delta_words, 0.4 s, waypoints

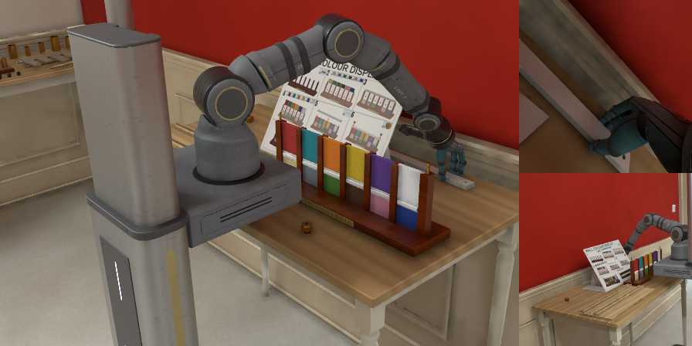R 445 667 1430, 0 100 0, 83 0 56, 26, tips 11 21 106, 19 60 107, 2 60 108. Base. Camera 1461, -2 41 91, 100 5 0

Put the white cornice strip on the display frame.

R right 22 near 32 tipaway 0 close 15t499509498i500497499m500497500
